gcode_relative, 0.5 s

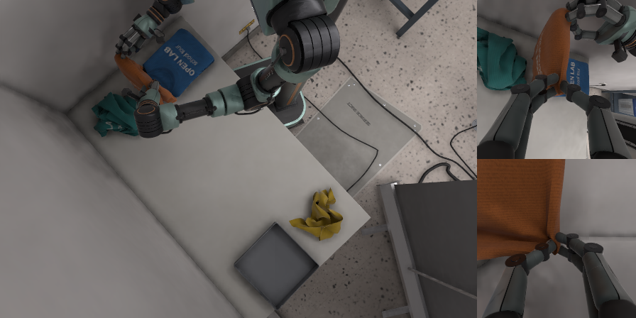R 520 -89 240, 88 46 -14, 12 7 99, 0, tips 0 -8 144, 12 6 147, -12 7 146. L 478 60 247, 0 -66 -75, -82 -43 38, 0, tips 0 12 145, 12 -4 147, -12 -5 147. Base. Camera 314 480 1322, -4 -10 -99, -94 33 0

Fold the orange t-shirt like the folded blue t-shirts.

T1 G91 G1 X0.0 Y-2.8 Z1.7
T2 G91 G1 X-0.7 Y-2.4 Z1.1
